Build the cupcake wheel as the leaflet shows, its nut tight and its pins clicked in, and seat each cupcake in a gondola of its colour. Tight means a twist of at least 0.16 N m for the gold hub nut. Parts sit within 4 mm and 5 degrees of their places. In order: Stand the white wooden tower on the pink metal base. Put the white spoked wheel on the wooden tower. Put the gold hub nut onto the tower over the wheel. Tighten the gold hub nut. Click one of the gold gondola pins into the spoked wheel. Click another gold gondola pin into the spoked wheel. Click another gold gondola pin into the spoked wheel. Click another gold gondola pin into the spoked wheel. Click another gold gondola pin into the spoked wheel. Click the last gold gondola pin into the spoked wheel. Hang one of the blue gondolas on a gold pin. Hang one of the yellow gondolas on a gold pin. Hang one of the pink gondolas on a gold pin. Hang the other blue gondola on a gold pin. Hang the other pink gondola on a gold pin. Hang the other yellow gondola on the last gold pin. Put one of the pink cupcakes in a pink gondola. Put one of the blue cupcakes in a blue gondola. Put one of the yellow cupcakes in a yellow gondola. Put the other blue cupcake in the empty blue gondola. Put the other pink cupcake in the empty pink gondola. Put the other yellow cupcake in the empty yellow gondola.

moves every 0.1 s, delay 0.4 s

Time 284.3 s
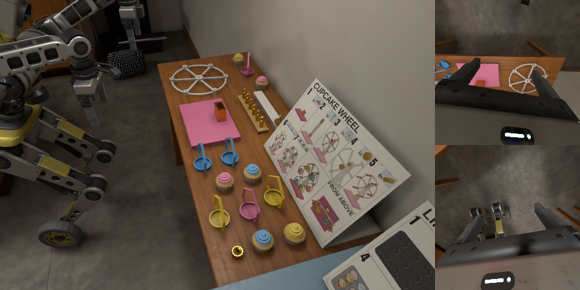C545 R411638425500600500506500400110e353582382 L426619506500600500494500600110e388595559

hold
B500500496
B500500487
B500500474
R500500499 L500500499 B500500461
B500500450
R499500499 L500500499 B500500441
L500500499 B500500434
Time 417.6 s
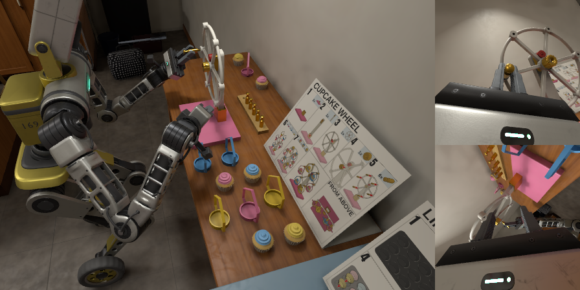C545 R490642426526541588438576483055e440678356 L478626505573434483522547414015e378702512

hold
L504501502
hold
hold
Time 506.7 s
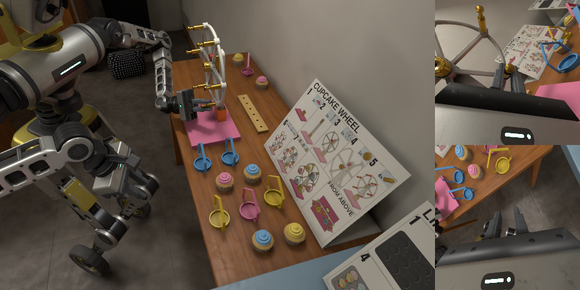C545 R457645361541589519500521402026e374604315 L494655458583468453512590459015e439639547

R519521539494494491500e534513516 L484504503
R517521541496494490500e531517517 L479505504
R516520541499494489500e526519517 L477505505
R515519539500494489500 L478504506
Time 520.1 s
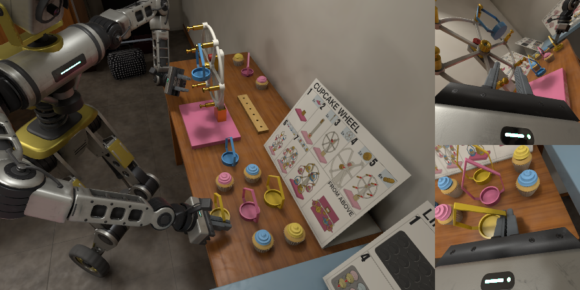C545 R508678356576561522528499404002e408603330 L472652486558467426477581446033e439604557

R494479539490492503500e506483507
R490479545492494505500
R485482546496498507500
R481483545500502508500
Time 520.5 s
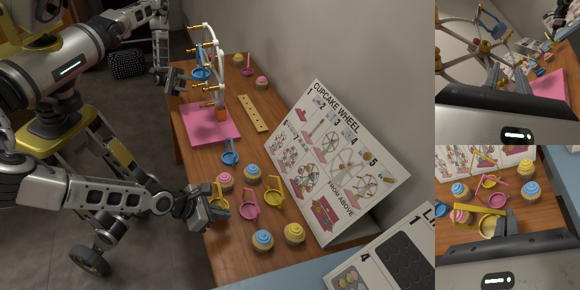C545 R506669363573565521534493406002e407597330 L472652486558467426477581446033e439604557

R478483544504506508500
R476483543507509509500
R475485544508510509500
R474487544508511509500
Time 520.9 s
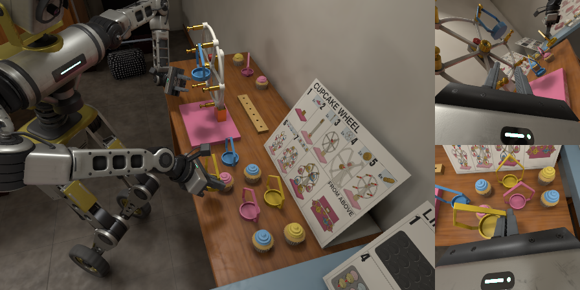C545 R500660383566573519538490408002e410589335 L472652486558467426477581446033e439604557

R474489544509511508500e512490518
R476494545508509505500
R478500546506507501500
R482509546503503497500
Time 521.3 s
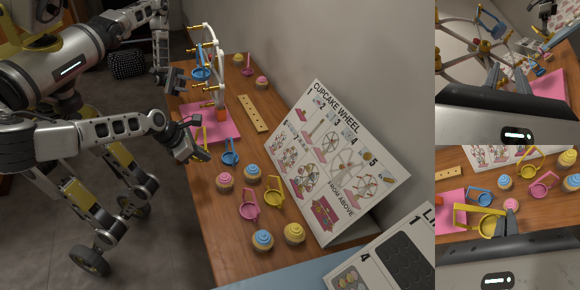C545 R490654400560578518526503403002e414584340 L472652486558467426477581446033e439604557

R486517544500499492500
R492523539498496488500
R497526534497494486500
R503525531496494487500
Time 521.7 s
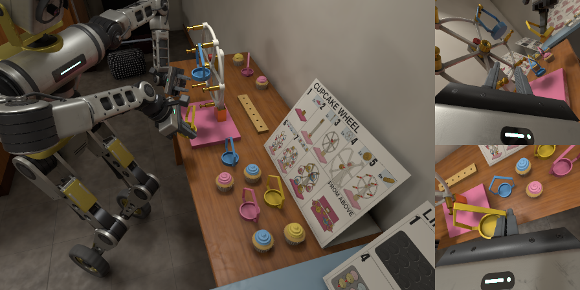C545 R480652420558579518513513402002e422584350 L472652486558467426477581446033e439604557

R508521527496495489500
R512516520497496492500
R514511514499497495500
R511505508500499497500
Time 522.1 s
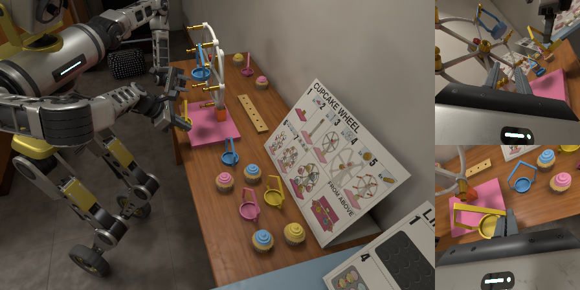C545 R477663437570569520521507403002e430596363 L472652486558467426477581446033e439604557

R507502503
R504501501
hold
hold
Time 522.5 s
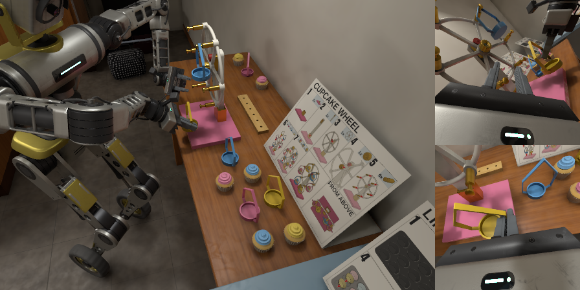C545 R483669446576561521526500404002e433602370 L472652486558467426477581446033e439604557

hold
hold
R507501502
R513501505499500500500
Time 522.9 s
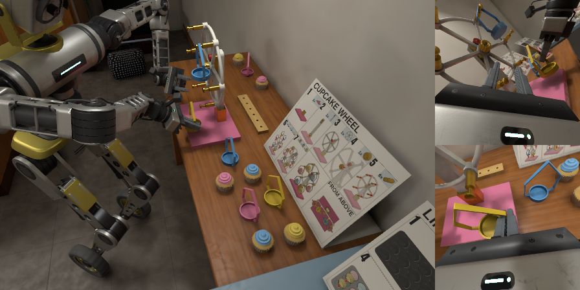C545 R484670446576561521526500404002e433602371 L472652486558467426477581446033e439604557

R516502507
R518502507
R516503505
R512504503
R506506502
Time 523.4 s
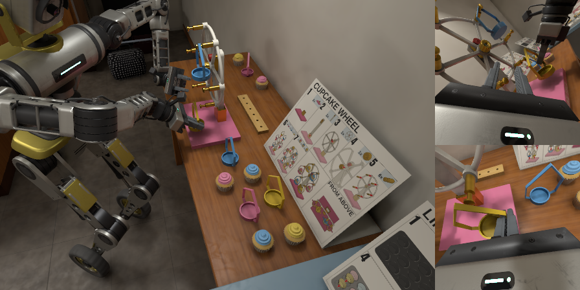C545 R488670448576561520526499403002e434603374 L472652486558467426477581446033e439604557

R501507500
R500507500
R500505500
R500503500
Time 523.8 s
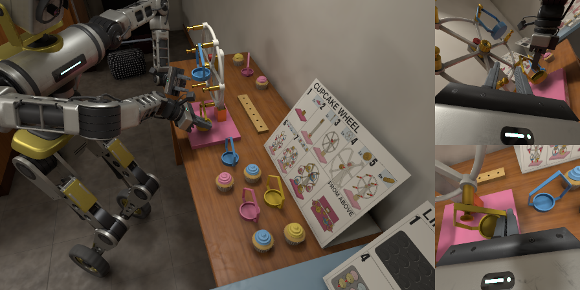C545 R494673450576561521526500404002e434605377 L472652486558467426477581446033e439604557

hold
hold
R500500500500500500522
hold
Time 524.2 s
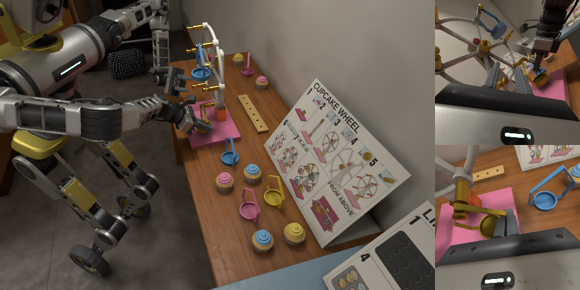C545 R494674450577561521526500404002e434606377 L472652486558467426477581446033e439604557

hold
hold
R499499500
R496496499
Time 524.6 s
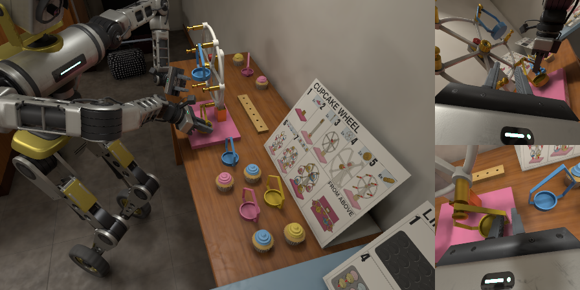C545 R494675449577561521526500404024e434607377 L472652486558467426477581446033e439604557

R492493497
R487490496
R484488495
R486487492499500501500
R489487487499500502500
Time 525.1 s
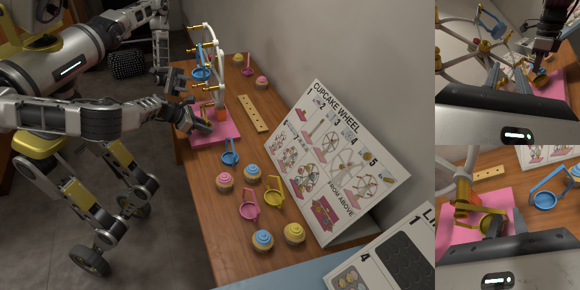C545 R492673449577561521526500404024e434605376 L472652486558467426477581446033e439604557

R494485476498500505500
R498484465497500508500
R499484458496499509500
R497486454496499510500
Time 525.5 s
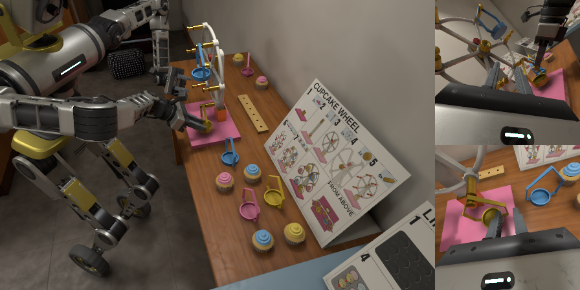C545 R486667445576562520526499404024e433600371 L472652486558467426477581446033e439604557

R491489451496500510500e478470471
R485492451497500509500e474473469
R481494451497500508500e472478469
R479495451497500508500e470482471
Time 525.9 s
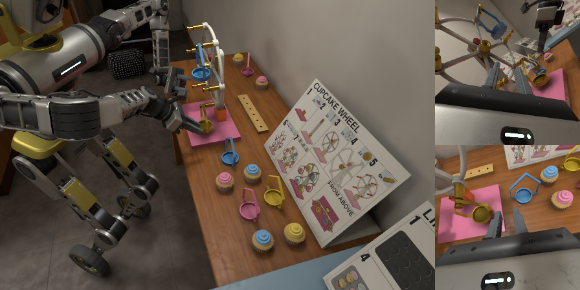C545 R485661430568571518527498404024e426587357 L472652486558467426477581446033e439604557

R477497452497499507500e467483472
R475498453497499507500
R474498454497500507500e464495472
R475499456497500507500e462510467 L499500499
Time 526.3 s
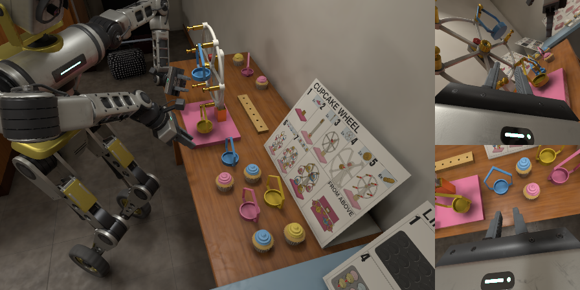C545 R477657405557581514528497404024e414577343 L472652486558467426477581446033e439604557

R477500460497500506500e464516470 L494499497
R479500465498500505500e468511479 L488497494
R483500472498500504500e473509484 L485496491500501501500
R487500479498500503500e479511487 L485496490500502501500
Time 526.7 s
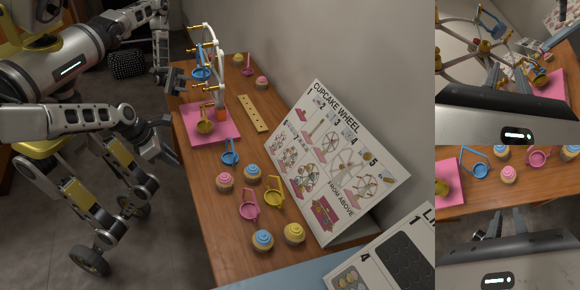C545 R467656387549586511529496404024e397575330 L472652486558467426477581446033e439604557

R491500486499500503500e486508492 L491497492500502501500
R495500491 L498499494500502501500
hold
R500500499
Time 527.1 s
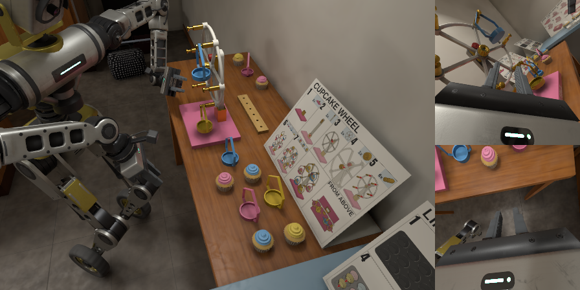C545 R458656373544590509530495405024e385580322 L467651483558467425476580446033e439604557

hold
hold
B500500505
B500500519
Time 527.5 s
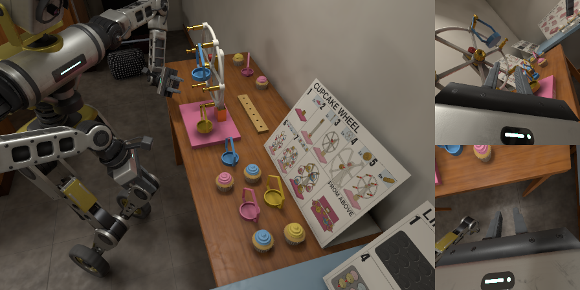C545 R456656370542590508530495405024e382581321 L466650481556468424474580447033e439604557

B499500536
L500500501 B498500550
R500500501 B498500555
B499500552
B499500540
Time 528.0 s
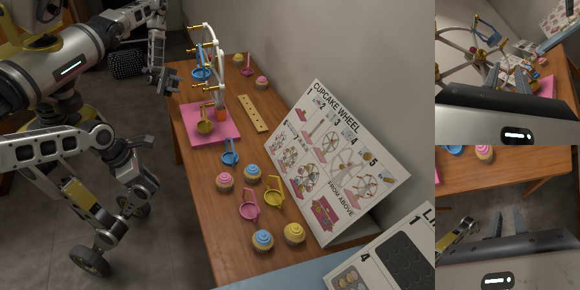C545 R460656375541590511535495407024e389581321 L463650486561468427477580445033e432604560

B500500522
hold
R500500499 L501500499
L500500499
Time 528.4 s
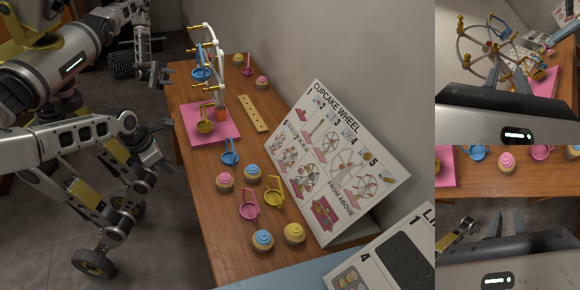C545 R469656388539590516548495413024e407581326 L456650499570468437485580442033e413604569

hold
hold
hold
L502503507502501499494
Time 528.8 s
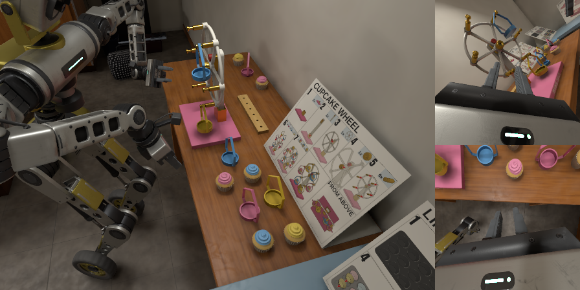C545 R470656390539590517550495414024e409581326 L455650501572468438486580442033e412604569

L505506516504502498500
L509510526506504497500
L512513534509506496500
L515516540511506494500
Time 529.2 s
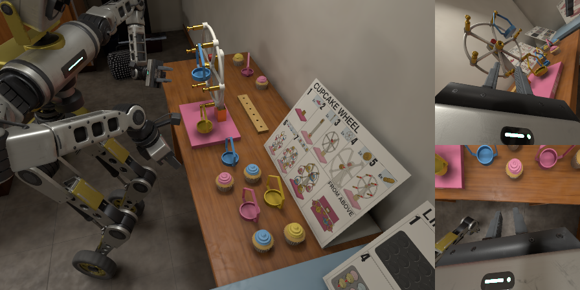C545 R470656390539590517550495414024e408581326 L455651503571469437486582444027e412604569

L518518543513506493500
L521518542515507493500
L523518538515507493500
L524517533516505493500
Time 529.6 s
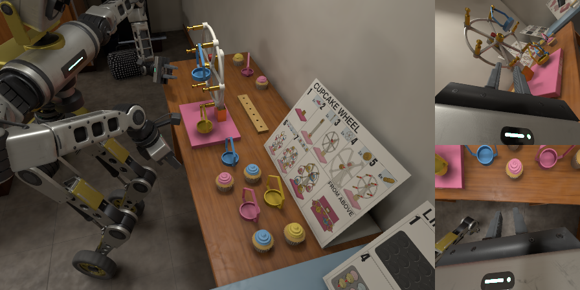C545 R470656390539590517550495414024e409581326 L460656516564473428488589455027e413601569

L525515528516504493500
L527513521516504492500
L528512515516504492500
L529510510517503492500
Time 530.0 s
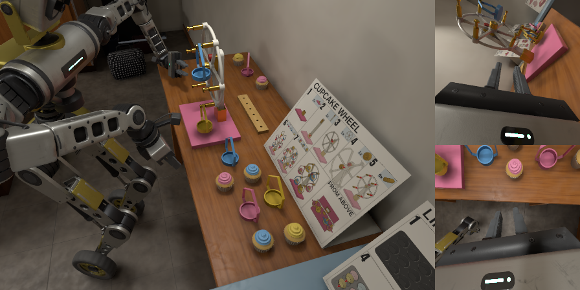C545 R470656390539590517550495414024e408581326 L470664533553484417495597478027e413607569

L530509504517502492500
L531507498516502492500
L532505493516501491500
L532503489517501491500
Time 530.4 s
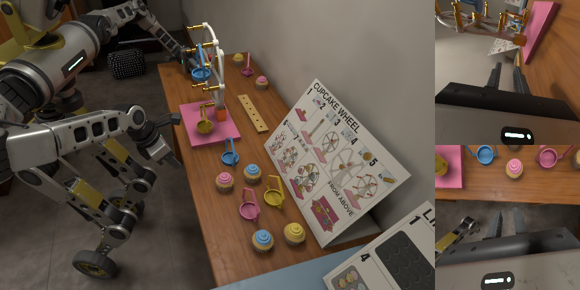C545 R470656390539590517550495414024e408581326 L484670541546502411508599507027e414615568

L531502488517501491500
L530502489517500492500
L529502491517500493500
L527501495517500493500
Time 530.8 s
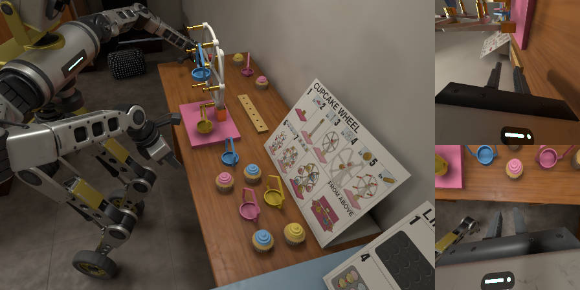C545 R470656390539590517550495414024e409581326 L498672537545518413522593531027e418619566

L525500499517499493500
L522500502518499495500
L519499505518499496500
L517498510518499496500
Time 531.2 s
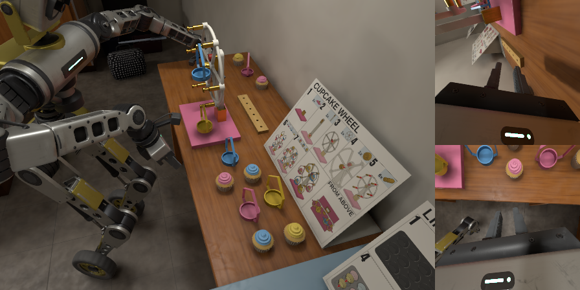C545 R470656390539590517550495414024e409581326 L509673534547533418531581550027e421620564

L514498514519499497500
L510498519519498498500
L507497523518497499500
L504496526518497500500
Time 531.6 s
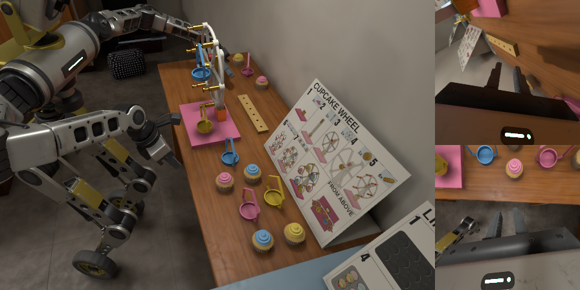C545 R470656390539590517550495414024e409581326 L518672537551550430536561571027e424618564

L502496528518497501500
L501496530518496501500
L502497529518496500500
L503498526517497500500
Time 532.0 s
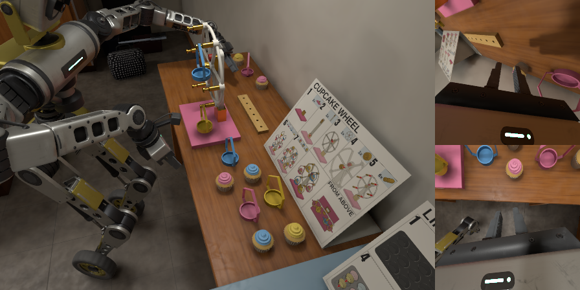C545 R470656390539590517550495414024e409581326 L522671548554569452533535588027e423614565

L504500522514498501500
L505503518511498501500
L505506513509498500500
L505506508506499500500
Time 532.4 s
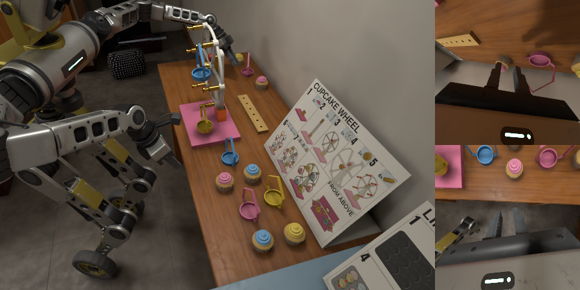C545 R470656390539590517550495414024e409581326 L523670560556579474529511595027e422611566

L504505503
L503503500
hold
L500500500
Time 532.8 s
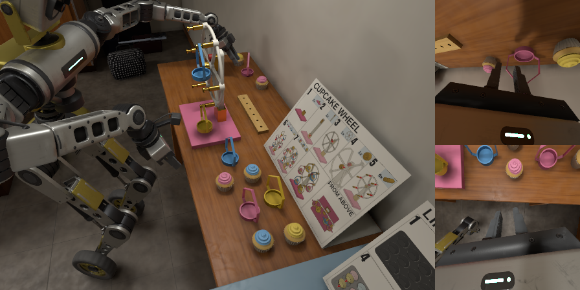C545 R470656390539590517550495414024e409581326 L525672565556581484527500596027e424612565

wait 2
L504502499500497500500
L508504497500494500500
L513508495500492500500
L517512494501490501500
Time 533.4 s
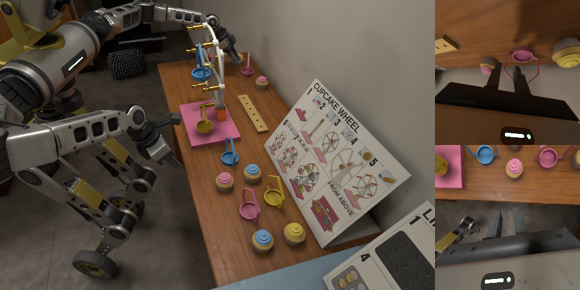C545 R470656390539590517550495414024e409581326 L525672565556581484527500596027e424613564

L519516494501490501500
L519518495500492500500
L516517497500495499500
L512514499500497500500
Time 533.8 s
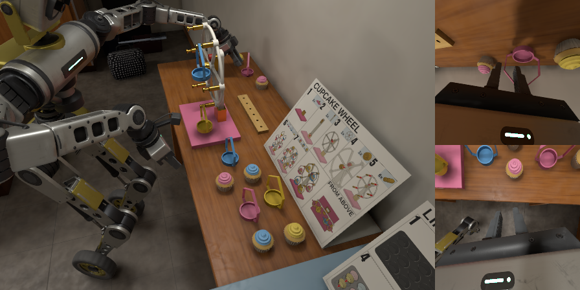C545 R470656390539590517550495414024e409581326 L530675564557582490517500598027e429616562

L508510500
L504506499
L502503499
hold
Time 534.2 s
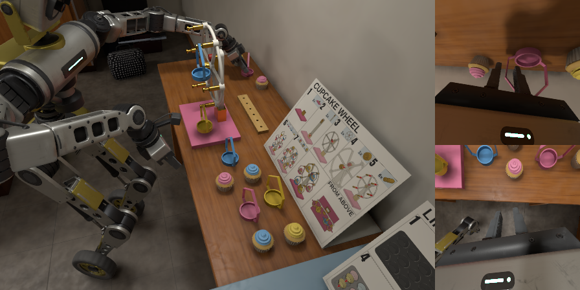C545 R470656390539590517550495414024e409581326 L537683562557582496507500600027e436621556

L500500500
L500499500500500500474
hold
L500500500
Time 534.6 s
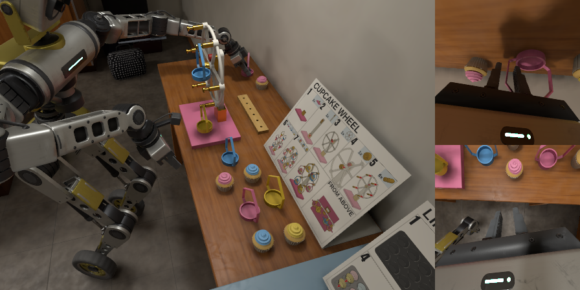C545 R470656390539590517550495414024e409581326 L539685562557582496506500600027e438622554

hold
hold
hold
L500492500
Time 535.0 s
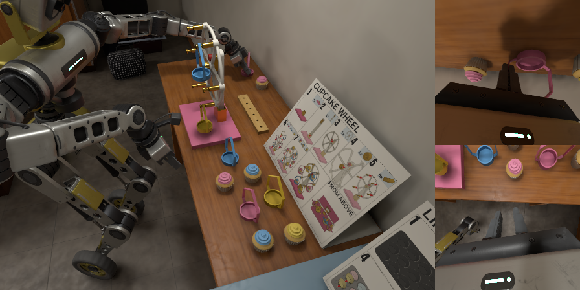C545 R470656390539590517550495414024e409581326 L539685562557582496506500600002e438622555

L500483500
L500479500
L500481500e495499503
L498484499501502498500e491507504
L495486497503504496500e486510506
L492485496505507494500e481501511
